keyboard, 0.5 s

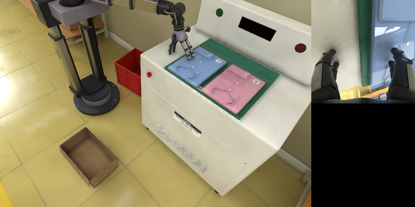R 180 715 972, 19 96 -19, 67 -27 -69, 126, tips 18 -74 147, 18 75 146, -18 75 146, -18 -74 147. Camera 1611, 3 78 63, 100 -4 0

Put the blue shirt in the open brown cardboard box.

> a13 w14 x7 index 0 -2 1 middle 0 -2 1
